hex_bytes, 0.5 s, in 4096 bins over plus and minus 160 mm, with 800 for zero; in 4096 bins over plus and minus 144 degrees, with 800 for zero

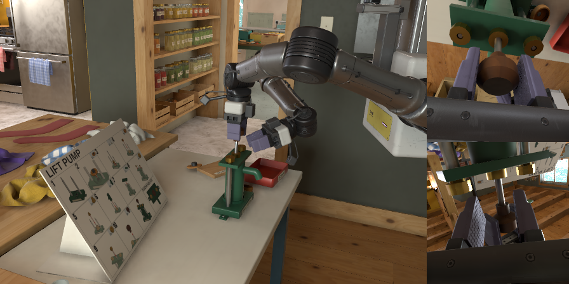R 133 417 1176, -91 34 -21, 23 0 -97, 36. L 80 384 1163, 0 100 0, 38 0 93, 41. Base. Camera 617, 1 33 94, 100 -3 0

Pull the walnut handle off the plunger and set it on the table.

78280A9C47FD8007FF9E77F9802794800800800ABC800800800
